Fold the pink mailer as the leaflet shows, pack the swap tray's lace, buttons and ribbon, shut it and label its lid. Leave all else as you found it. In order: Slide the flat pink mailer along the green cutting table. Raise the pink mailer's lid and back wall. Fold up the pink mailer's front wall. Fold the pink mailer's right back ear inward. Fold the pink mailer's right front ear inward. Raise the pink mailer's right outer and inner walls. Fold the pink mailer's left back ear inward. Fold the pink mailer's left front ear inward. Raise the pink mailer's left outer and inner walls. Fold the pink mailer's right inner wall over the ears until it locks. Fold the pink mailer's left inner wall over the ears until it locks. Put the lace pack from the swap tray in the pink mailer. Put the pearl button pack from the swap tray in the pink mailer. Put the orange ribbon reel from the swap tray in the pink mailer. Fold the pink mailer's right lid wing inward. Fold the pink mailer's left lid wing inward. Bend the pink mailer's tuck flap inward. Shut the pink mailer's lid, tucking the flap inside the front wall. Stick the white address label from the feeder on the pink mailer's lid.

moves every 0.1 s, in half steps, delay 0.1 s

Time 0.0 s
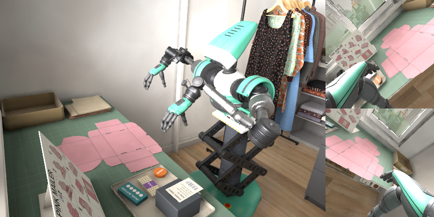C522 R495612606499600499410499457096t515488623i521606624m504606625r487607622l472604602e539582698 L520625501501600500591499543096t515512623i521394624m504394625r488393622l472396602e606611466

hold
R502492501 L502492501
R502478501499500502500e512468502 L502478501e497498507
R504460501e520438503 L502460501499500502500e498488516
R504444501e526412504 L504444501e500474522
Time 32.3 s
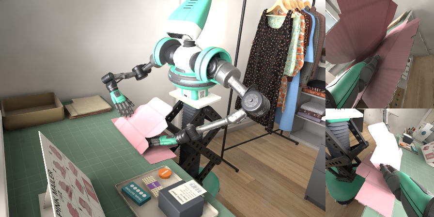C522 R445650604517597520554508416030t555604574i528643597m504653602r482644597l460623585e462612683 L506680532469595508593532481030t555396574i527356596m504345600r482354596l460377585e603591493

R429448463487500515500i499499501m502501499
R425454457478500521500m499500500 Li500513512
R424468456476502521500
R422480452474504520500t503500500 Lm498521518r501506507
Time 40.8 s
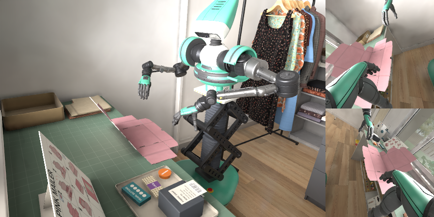C522 R480640634497598479490479403082t515500625i521593626m504600625r487599622l472599605e540618724 L532644540494600503587507451087t516506625i521405625m504401625r487401622l473408608e631578508

R540518408475510505500t500511500i500489500m500488500r500488500l501492503 L394506500497524497500t499489500i500512500m500512500r500511500l500504500
R542516409472510505500t500507500i500496500m500488500r500488500l500491502 L395504502496524499500t500488500i500509500m500512500r500512500
R542518409472510505500t500506500i500496500m500490500r500495500l500492501 L395506502496526499500t500489500m500506500r500510500l500502499e381522503
R542518409473512506500i500497500m500495500r500495500l500494500 L397506500497526497500t500496500i500502500m500505500r500505500l500503500
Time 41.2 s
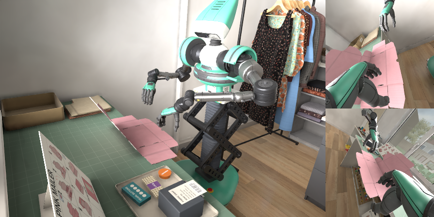C522 R487644615492592463485462409056t515512624i521583626m504584625r487583622l473587609e546626717 L511646540497600503578504437058t515490624i521419626m504416625r487417622l473415609e607585506

R540518408475512505500t500502500i500498500m499500500l500496500 L395506499497524497500t500501500m500501500r500502500
R540518408472510505500t501512498i500493499m500498499e555538439 L395506502497524497500t500494500i500505500m500503500
R542518409472510505500t500502500i500498500m500499500e557534438 L395506502496524499500t500499500i500501500
R541518413475510505500t500497500i500501500m500498500e551526441 L402506500496522499500t500494500i500502500m500503500
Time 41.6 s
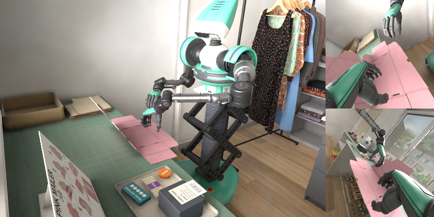C522 R495648597486584448480446418044t515520624i521577625m504580625r487580622l473582609e556633706 L490647540500600502565501424049t515485625i521423626m504419625r487420622l473418609e582588513

R526510443 L438504499497514500500t500501500i500498500m500501500
R511504475493502502500i500501500 L474502499
hold
hold
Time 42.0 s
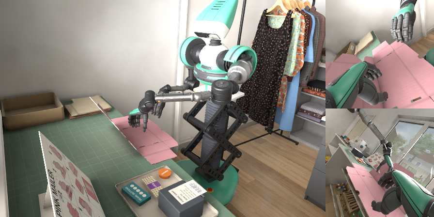C522 R499650587483579441478439424050t515515624i521579625m504579625r487580622l473582609e560635701 L479648540500600501558500419049t515485625i521421626m504421625r487420622l473418609e572588519

hold
hold
R499516502 L500530500
R499530502 L500562500
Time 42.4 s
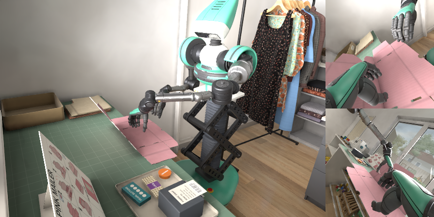C522 R499650587483579441478439424050t515515624i521579625m504579625r487580622l473582609e560635701 L479648540500600500558500419049t515486624i521421626m504421625r487420622l473418609e572589519

R497540503 L502580501
R497540503 L500572500500498500500
R499540502500498500500 L500554500
R500536500 L500538500
